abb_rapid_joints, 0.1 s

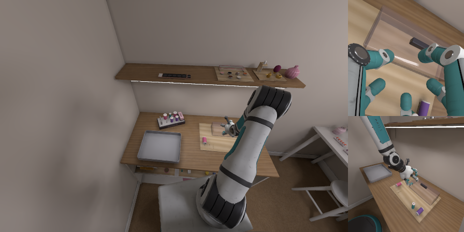R joints 44 47 112 -35 -21 127, 543 -397 999, 58 -28 -76, -62 -76 -20, 64, tips 0 -40 147, 38 -12 147, 23 33 147, -24 33 146, -38 -12 147. Torso joints 876. Base. Camera 21 169 1823, 67 -13 -73, -19 -98 0
MoveAbsJ [44.3,47.1,111.7,-35.1,-21.2,126.8], vmax, fine, tool0;
g_MoveTo 64.1;
Set_thumb [0.0,-39.7,146.9];
Set_index [38.0,-12.2,147.1];
Set_middle [23.2,32.8,146.9];
Set_ring [-23.6,32.7,146.4];
Set_little [-38.5,-12.3,147.1];
Set_torso [876.2];
Set_base [0.0,0.0,0.0];

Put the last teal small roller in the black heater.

MoveAbsJ [50.0,48.9,110.2,-41.9,-21.8,129.8], vmax, fine, tool0;
Set_thumb [0.0,-39.7,147.0];
Set_index [38.0,-12.1,147.1];
Set_middle [23.1,32.8,147.0];
Set_ring [-23.7,32.7,146.3];
Set_little [-38.4,-12.1,147.1];
